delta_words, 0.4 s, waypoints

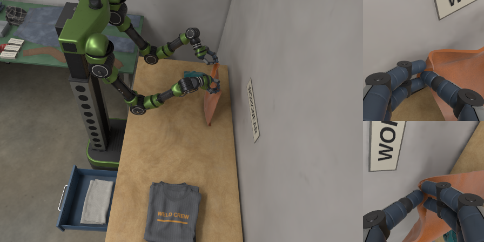R 346 1216 1096, 75 63 20, -53 75 -39, 0, tips 0 -8 145, 12 6 147, -12 6 147. L 349 1216 1331, 87 46 -20, -40 40 -82, 0, tips 0 5 145, 12 -5 147, -12 -4 146. Base. Camera 2432, 8 82 57, 99 -10 0

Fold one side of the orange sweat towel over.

R left 39 down 50 near 5 tipnear 1 cw 1 tipleft 4t500514493i500489495m500489495 L left 40 down 49 away 5 tipnear 1 ccw 2 tipleft 3t500471481i500525486m500520489 B500500500
